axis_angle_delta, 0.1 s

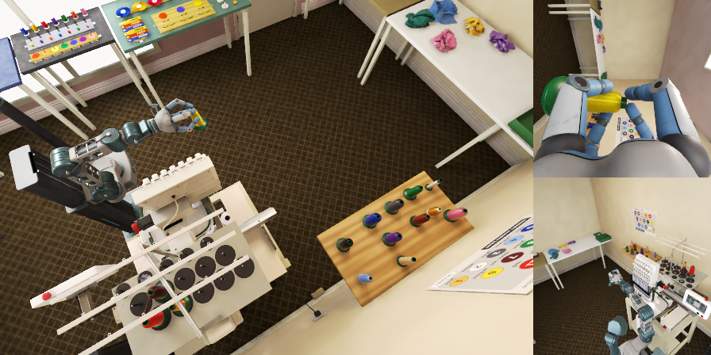R 614 -203 407, 100 -4 -3, -1 -71 71, 36, tips 0 -33 157, 19 0 152, 0 21 152, -36 0 157. Base. Camera 543 -960 1338, 19 32 -93, 87 -50 1

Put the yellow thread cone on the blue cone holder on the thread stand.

position: 0.1 0.0 0.0; gripper: 2.1; thumb: 0.0 1.1 -0.4; index: -0.1 -0.3 0.0; middle: -0.6 -0.1 -0.1; ring: 2.0 -0.3 -0.7
base: -4.1 0.0 -1.1
